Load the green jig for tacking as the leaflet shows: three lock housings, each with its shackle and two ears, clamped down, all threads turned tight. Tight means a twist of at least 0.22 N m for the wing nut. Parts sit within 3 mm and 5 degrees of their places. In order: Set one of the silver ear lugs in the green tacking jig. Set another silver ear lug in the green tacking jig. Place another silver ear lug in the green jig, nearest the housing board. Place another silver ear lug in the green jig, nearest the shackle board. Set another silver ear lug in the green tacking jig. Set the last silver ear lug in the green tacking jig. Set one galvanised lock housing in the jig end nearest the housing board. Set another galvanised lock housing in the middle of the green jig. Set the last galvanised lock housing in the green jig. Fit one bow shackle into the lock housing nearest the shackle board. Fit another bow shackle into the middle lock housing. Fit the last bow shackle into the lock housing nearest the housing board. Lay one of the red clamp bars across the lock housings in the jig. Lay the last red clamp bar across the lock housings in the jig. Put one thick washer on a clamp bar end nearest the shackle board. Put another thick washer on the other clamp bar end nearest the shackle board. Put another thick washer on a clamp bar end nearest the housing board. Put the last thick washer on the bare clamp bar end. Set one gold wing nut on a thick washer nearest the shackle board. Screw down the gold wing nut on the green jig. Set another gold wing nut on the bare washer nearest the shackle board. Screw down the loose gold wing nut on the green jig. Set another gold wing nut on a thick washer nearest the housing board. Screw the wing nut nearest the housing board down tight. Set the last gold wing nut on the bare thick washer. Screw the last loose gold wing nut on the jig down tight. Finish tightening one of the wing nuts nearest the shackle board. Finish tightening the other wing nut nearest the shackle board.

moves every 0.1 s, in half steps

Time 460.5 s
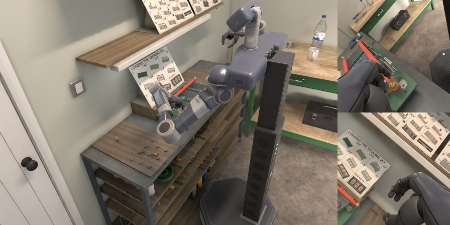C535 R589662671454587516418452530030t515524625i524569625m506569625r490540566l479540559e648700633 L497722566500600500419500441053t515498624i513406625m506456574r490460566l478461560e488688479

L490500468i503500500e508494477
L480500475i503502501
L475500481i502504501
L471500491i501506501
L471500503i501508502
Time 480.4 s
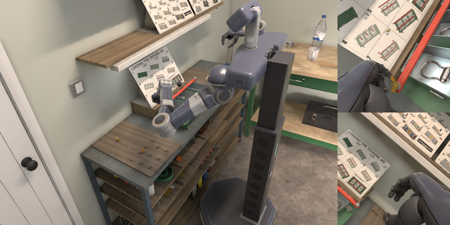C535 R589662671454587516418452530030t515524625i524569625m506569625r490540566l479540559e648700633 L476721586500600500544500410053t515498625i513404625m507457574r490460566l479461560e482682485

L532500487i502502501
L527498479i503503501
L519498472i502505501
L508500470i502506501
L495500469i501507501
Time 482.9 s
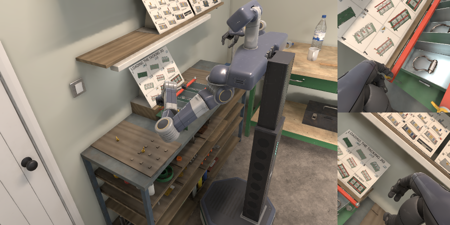C535 R589662671454587516418452530030t515524625i524569625m506569625r490540566l479540559e648700633 L481722579500600500543500410053t515498625i517404625m507457574r490460566l479461560e486683477

L469500487i499508501
L464500498i498507500
L464500508
L467500516
L480500524i497497500
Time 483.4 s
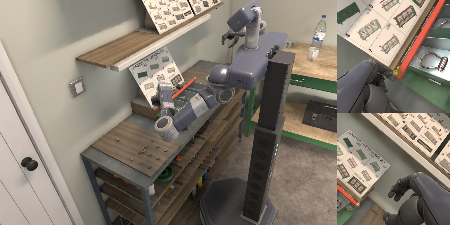C535 R589662671454587516418451530030t515524625i524569625m506569625r490540566l479540559e648700633 L475722579501600500543499410047t515498625i517415626m507457574r490460566l479461560e485681478

L490500527i497494500
L501498529i498492500
L513498525i499491499
L524498520i500492499
L531498510i501493499e495500511
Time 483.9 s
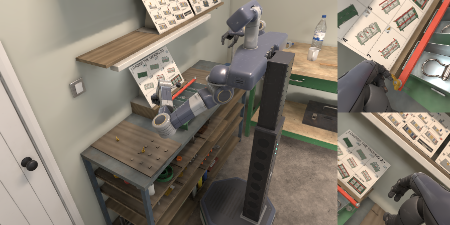C535 R589662671455588516418452530030t515524625i524569625m506569625r490540566l479540559e648700633 L475722586500600500544499410050t515498625i513409625m507457574r490460566l479461560e483682484

L535498497i501495499
L534498489i502498500
L528500480
L519500472i503503501
L507500468i502505501
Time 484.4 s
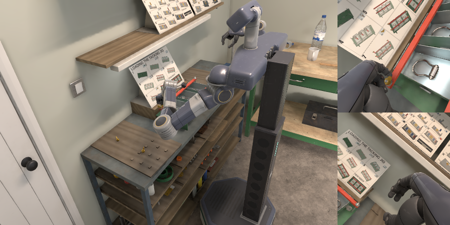C535 R589662671454587516418452530030t515524625i524569625m506569625r490540566l479540559e648700633 L482722583500600500544500410054t515498625i514402624m507457574r490460566l479461560e484683481

L495500469i502507501
L486502473i501508501
L476502480i500508501e504490478
L470502489i499508501
L468500496i498506501
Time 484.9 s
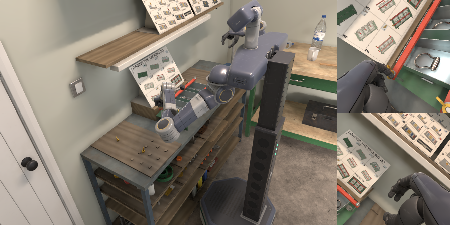C535 R589662671454587516418451530030t515524625i524569625m506569625r490540566l479540559e648700633 L479722578500600500543500410051t515498625i518407625m507457574r490460566l479461560e486682476

L471500501
L480500502
Li497497500
Li497496499
Li497494499
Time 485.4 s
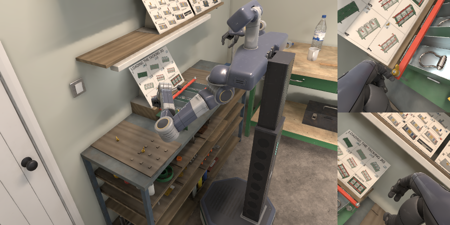C535 R589662671454587516418452530030t515524625i524569625m506569625r490540566l479540559e648700633 L475723578501600500543499410048t515498625i515414626m507457574r490460566l479461560e485681476

Li498493499
Li498492499
Li498492499
L496498501i499492498
Li499492498
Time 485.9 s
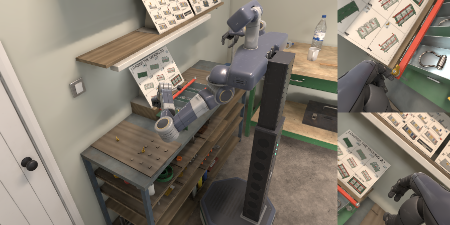C535 R589662671454587516418452530030t515524625i524569625m506569625r490540566l479540559e648700633 L475723578501600500543499410049t515498625i514411626m507457574r490460566l479461560e485681476

Li499492498
hold
Li499492499
hold
hold
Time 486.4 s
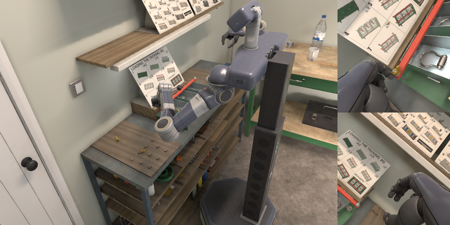C535 R589661671454587516418452530030t515524625i524569625m506569625r490540566l479540559e648700633 L475723578501600499543499410051t515498625i514408625m507457574r490460566l479461560e485681476

hold
L502496499i500497499
L505494497t500496497i500508490
L505480497t500491490i501513485
L500466497t501487483i502514484
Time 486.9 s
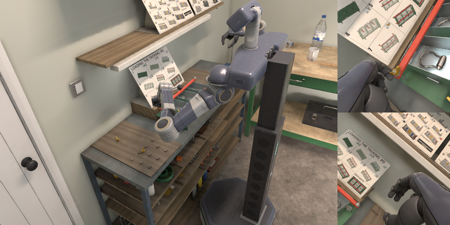C535 R589662671454588516418452530030t515524625i524569625m506569625r490540566l479540559e648700633 L476721578500600500543500410041t515493621i515417617m507457574r490460566l479461560e485681476

L495462496i502511491
L484468492t501490491i502510497
L462486485500492500500t499496498i500502499
L441504478500482500500t500489497i501509497m500500498r500500498l500499498e504496488
L424520472500470500500t500497499i500502500m500500501r500500501l501500500e506504488
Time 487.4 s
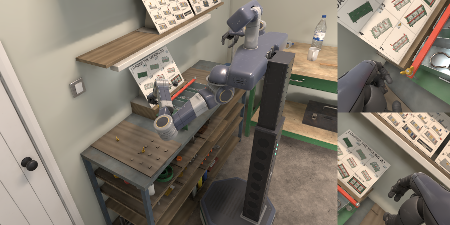C535 R589662671454587516418452530030t515524625i524569625m506569625r490540566l479540559e648700633 L468716575500600500549499413021t516479607i517429607m507457573r490460565l478461559e485678475

L418530470501458502500r500500501l500500501e508512494
L422534472501454502500t501501500r500500501l500500501e507516503
L428532475500452500500t501497499i501505498m500500499r500500499e502516510
L435530477500452500500t501489497i502512495m500500497r500500497l501500497e500518517
L438528478500452503500t500500501i500499501m500499500r500500501l501500500e498516521
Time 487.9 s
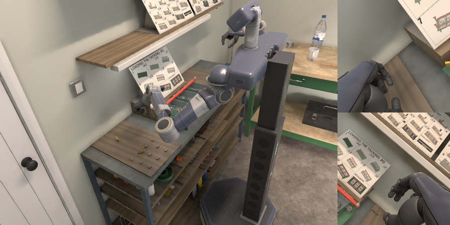C535 R589662671454587516418452530030t515524625i524569625m506569625r490540566l479540559e648700633 L447724568501600500581499441012t517473605i518436605m507457573r490460565l479461559e486682475

L441528478500452503500i499494502r500500501e496514525
L443530479500452500500m500500502e495514528
L442530477500452500500e493512532
L441530478498452501500e492510537
L441532478498452501500e492508540
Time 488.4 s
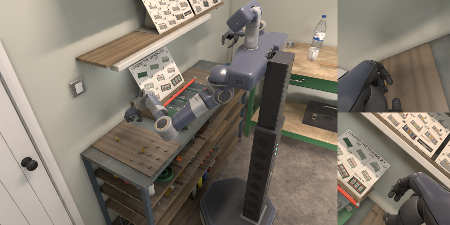C535 R589662671454587517418452530030t515524625i524569625m506569625r490540566l479540559e648700633 L432732563501600500598499478017t517476607i517431607m507457574r490460566l479461559e484685483

L437534476501452502500e489504544
L428538475501452502500
L426540474498454501500
L427540473498460501500
L431538475501468502500
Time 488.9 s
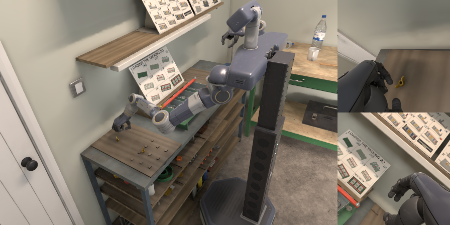C535 R589662671454587517418452530030t515524625i524569625m506569625r490540566l479540559e648700633 L411744556501600500597499525017t517476607i517430607m507457574r490460566l479461559e482686497

L445530480501482502500
L464518486
L483508493
hold
hold
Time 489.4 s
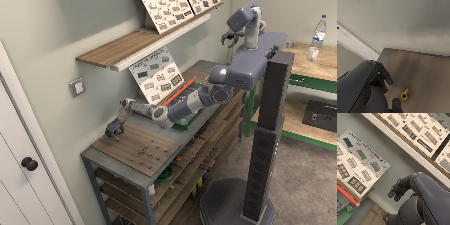C535 R589662671454587516418452530030t515524625i524569625m506569625r490540566l479540559e648700633 L402749553500600500594500533017t517476607i517430607m507457574r490460566l479461559e481685504

L502498499
hold
hold
hold
L502500499
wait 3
L504512502
L507526503
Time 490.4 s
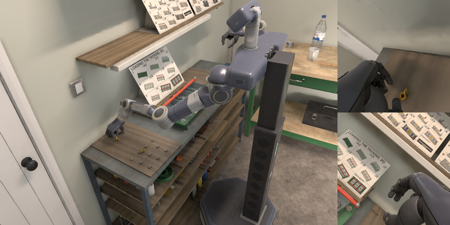C535 R589662671454587516418452530030t515524625i524569625m506569625r490540566l479540559e648700633 L402751554500600500595500533017t517476607i517430607m507457574r490460566l479461559e481685504

L506536501
L502540499
L502534499e503504518
L502524499
L500510497
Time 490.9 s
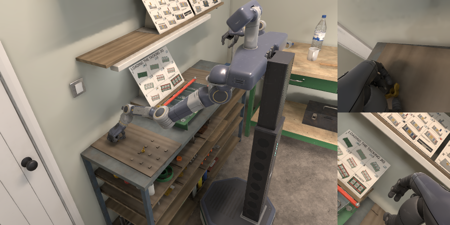C535 R589662671454587516418452530030t515524625i524569625m506569625r490540566l479540559e648700633 L403760554500600500594500533017t517476607i517430607m507457574r490460566l479461559e483688508

hold
hold
Lt500496500i500504501
Lt500495500
Li501505500
Li501506500
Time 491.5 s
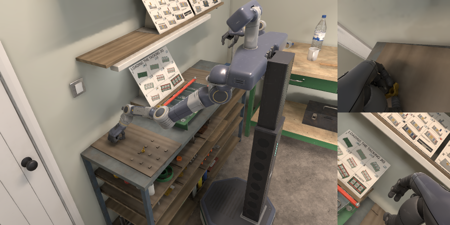C535 R589662671454587516418452530030t515524625i524569625m506569625r490540566l479540559e648700633 L403760554500600500594500533011t517472607i517434608m507457574r490460566l479461559e483688508

Li501506500
Lt500498500i500505500
Lt500497500i500506500
Lt501496500i501506500
Lt501499499i501502499
